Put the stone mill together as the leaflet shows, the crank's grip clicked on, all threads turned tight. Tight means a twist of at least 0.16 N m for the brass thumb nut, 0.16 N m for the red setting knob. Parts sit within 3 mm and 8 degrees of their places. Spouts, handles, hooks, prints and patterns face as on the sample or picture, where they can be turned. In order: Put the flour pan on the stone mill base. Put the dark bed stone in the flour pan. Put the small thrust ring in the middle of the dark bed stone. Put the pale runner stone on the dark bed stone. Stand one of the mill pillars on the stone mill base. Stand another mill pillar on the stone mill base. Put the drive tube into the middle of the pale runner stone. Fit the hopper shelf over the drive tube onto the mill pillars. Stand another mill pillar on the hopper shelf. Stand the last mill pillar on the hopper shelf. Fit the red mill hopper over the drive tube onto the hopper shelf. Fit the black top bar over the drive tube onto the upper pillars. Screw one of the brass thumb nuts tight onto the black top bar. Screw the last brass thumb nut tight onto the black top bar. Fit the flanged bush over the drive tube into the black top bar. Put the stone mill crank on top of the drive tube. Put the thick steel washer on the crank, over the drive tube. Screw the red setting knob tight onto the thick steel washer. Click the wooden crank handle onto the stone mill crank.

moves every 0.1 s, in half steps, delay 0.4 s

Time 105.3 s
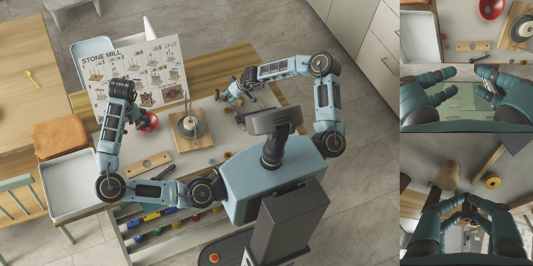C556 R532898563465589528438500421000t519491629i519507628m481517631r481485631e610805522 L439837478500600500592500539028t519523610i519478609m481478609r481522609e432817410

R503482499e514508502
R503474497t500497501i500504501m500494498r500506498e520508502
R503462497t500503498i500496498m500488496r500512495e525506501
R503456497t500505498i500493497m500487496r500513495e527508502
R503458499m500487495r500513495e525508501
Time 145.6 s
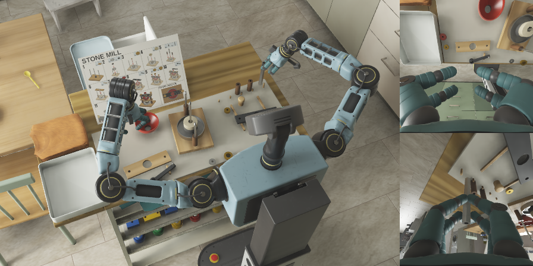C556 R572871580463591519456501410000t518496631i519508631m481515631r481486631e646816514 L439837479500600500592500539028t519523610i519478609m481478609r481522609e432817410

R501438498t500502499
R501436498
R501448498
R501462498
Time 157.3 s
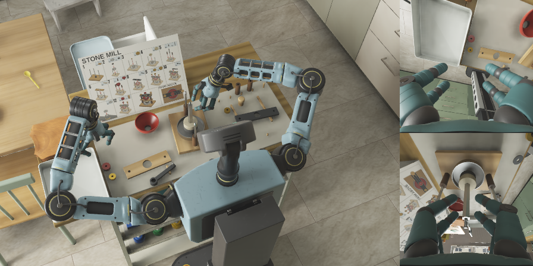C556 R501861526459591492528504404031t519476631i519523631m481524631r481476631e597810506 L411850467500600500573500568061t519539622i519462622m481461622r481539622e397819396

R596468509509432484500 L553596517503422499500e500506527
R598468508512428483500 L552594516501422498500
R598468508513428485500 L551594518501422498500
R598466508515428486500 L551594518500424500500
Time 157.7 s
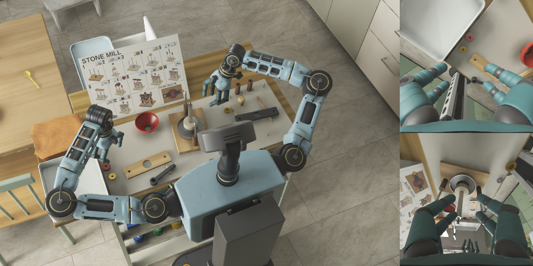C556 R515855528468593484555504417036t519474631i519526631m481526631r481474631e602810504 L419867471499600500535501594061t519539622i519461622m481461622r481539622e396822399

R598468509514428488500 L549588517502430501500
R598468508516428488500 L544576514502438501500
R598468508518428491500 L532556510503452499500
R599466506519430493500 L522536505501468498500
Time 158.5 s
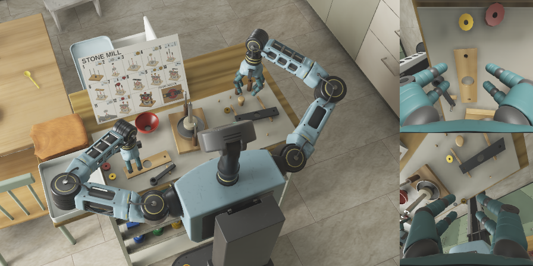C556 R549844532495599487599503486036t519474631i519526631m481526631r481474631e613811497 L434895477500600500459500591061t519539622i519461622m481461622r481539622e397826411

R560480502511456499500
R541486502509470499500
R521492500504484499500
Re504494493
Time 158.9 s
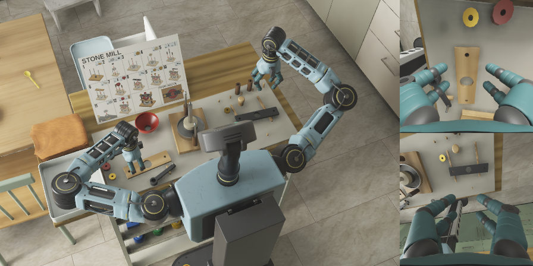C556 R565839533499600497597502525036t519474631i519526631m481526631r481474631e621815492 L435896477500600500456500590061t519539622i519461622m481461622r481539622e397826412

hold
L501498498
hold
hold
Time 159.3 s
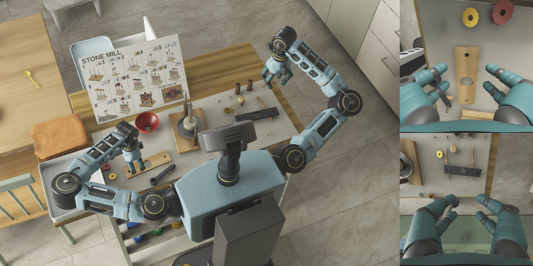C556 R570838534499600500593500538036t519474631i519526631m481526631r481474631e623816489 L435896477500600500456500590061t519539622i519461622m481461622r481539622e397826412

hold
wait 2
L499500497
hold
hold
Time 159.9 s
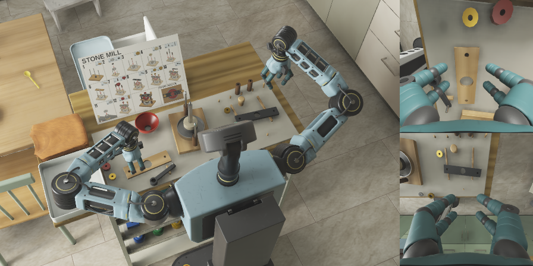C556 R570838534500600500592500538036t519474631i519526631m481526631r481474631e624815489 L435896477500600500456500590061t519539622i519461622m481461622r481539622e397826412

L499506497
L499514497
L497530497e502500507
L497542497e501506509
L495550496
L497550497
L497542497500500500500
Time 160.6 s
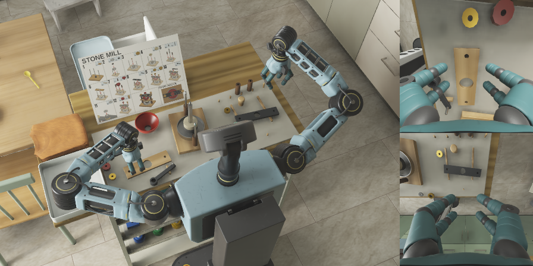C556 R570838534500600500592500538036t518474631i519526631m481526631r481474631e624815489 L434898477500600500456500590061t519539622i519461622m481461622r481539622e397827412

L499532497
L499522497
L501514498
Lt500494495i500507494m500507494r500493494
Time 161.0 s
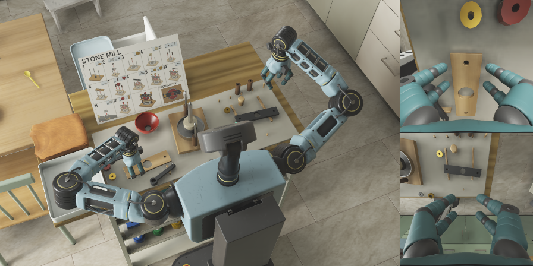C556 R570838534500600500592500538036t519474631i519526631m481526631r481474631e624815489 L434907477500600500456500590061t519539622i519461622m481461622r481539622e397829414

Lt500493494m500507494
Lt500493494i500507494m500508494r500492494
Lt500499498i500499500m500507494r500492494
Lt500497500i500505500m500504500r500496500
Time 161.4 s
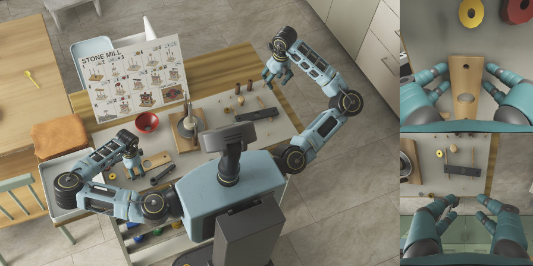C556 R571838533500600500592500538036t519474631i519526631m481526631r481474631e624815489 L434909477500600500456500590061t519539622i519462621m481461622r481539622e397829414

Lt500491498i500514496m500513497r500487497
Lt500485495i500523492m500521493r500479493
Lt500484494i500524490m500524491r500476491
Lr500477491
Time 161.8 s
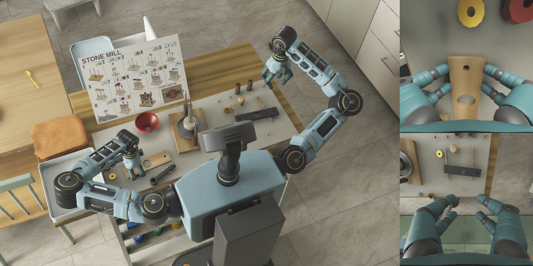C556 R571838534500600500592500538036t519474631i519526631m481526631r481474631e624815489 L434910477500600500456500590052t518534617i519466617m481466617r481533616e397830414

L499504497t500490497i500519492m500519492r500481492
L499502497t500488494i500519490m500518490r500481490
L499492497m500519489
L499478497
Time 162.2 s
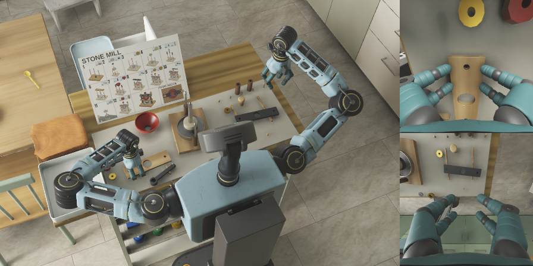C556 R571838533499600500592500538036t519474631i519526631m481526631r481474631e624815489 L434909477500600500456500590040t519528615i519472615m481472616r481528616e397829414

L499460496
L501448496
L501452496
L501464498
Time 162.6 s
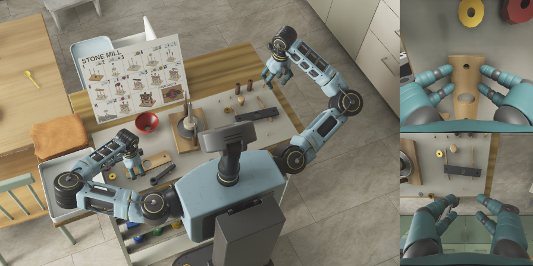C556 R570838534500600500592500538036t519474631i519526631m481526631r481474631e624815489 L433908477500600500456500590040t519528615i519472615m481472616r481528615e397829414

L500478500
L500490500
hold
hold
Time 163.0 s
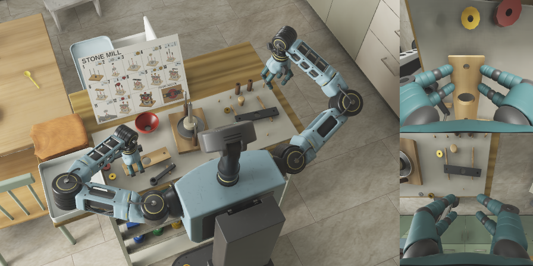C556 R571838533500600500592500538036t519474631i519526631m481526631r481474631e624815489 L434900476500600500456500590040t519528615i519472615m481472616r481528615e397827412

L502490501500504500500
L506480508500512500500
L511458520500526500500
L515440532500540500500e509474532
L520420544500554500500e514464542
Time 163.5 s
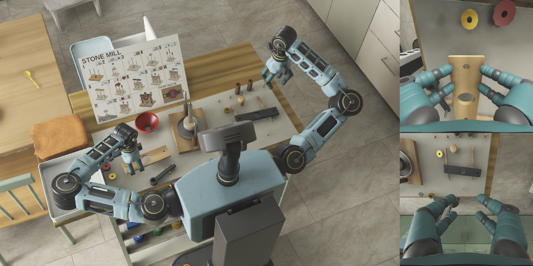C556 R570838534500600500592500538036t519474631i519526631m481526631r481474631e624815489 L434899477500600500456500590040t519528615i519472615m481472616r481528615e397827412

L524408551500562500500e517462547
L525402554501568498500e522462551
L525398554501568498500e526462552
L525400554503568499500e529462553
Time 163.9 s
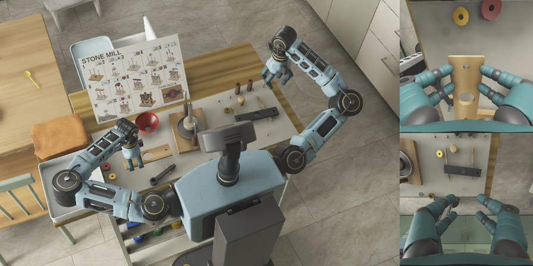C556 R570838534500600500592500538036t519474631i519526631m481526631r481474631e624815489 L435892481500600499472500596040t519528615i519472615m481472616r481528615e398823416

L525398554502568501500
L526398556502570501500
L525400554500568500500
L524408551501562498500
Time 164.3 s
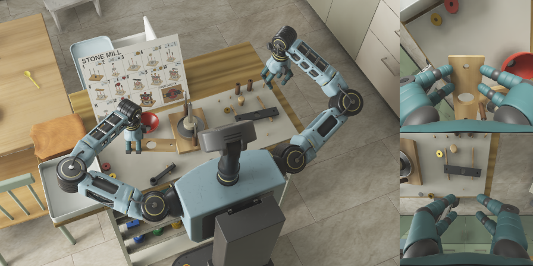C556 R571838534500600500592500538036t519474631i519526631m481526631r481474631e624815489 L439875490500600499511501599040t519528615i519472615m481472616r481528615e402816425

L520420542501556498500
L515440532503542499500
L509458519502528501500
L504478508502514501500
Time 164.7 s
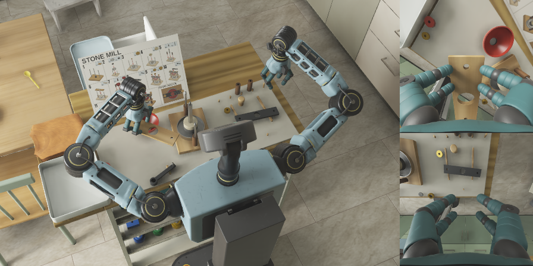C556 R571838534500600500592500538036t519474631i519526631m481526631r481474631e624815489 L444857500500600499550501587040t519528615i519472615m481472616r481528615e409810434

hold
L501498498
hold
hold
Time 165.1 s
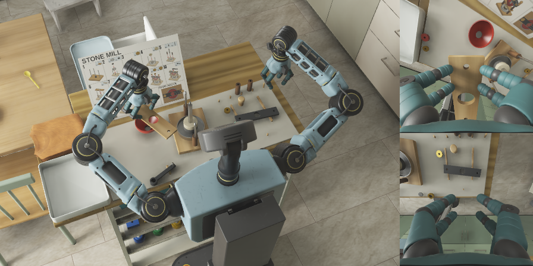C556 R571838534500600500592500538036t519474631i519526631m481526631r481474631e624815489 L447847506500600500569500572040t519528615i519472615m481472616r481528615e413808439

B500499500
B500492500
B500480500
B500466500
B500455499
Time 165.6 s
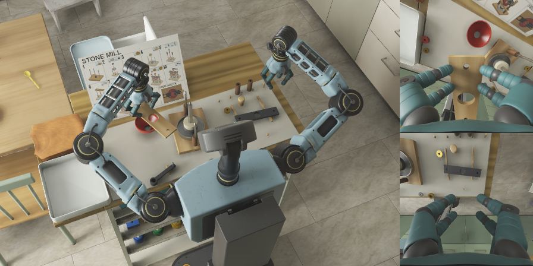C556 R571838534500600500592500538036t519474631i519526631m481526631r481474631e624815489 L447847507500600500570500571040t519528615i519472615m481472616r481528615e413807439

B500448499
B500446499
B499449500
B499457500
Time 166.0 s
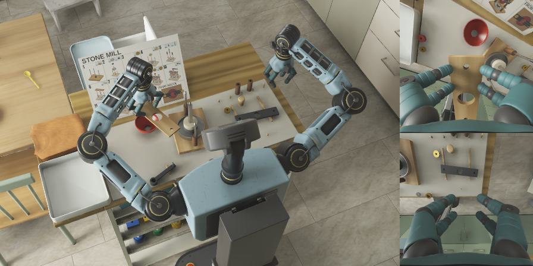C556 R578837537500600500592500538036t519474631i519526631m481526631r481474631e636815493 L454847510501600500570499571040t519528615i519472615m481472616r481528615e425807444

B500469500
B500483499
hold
L491500495
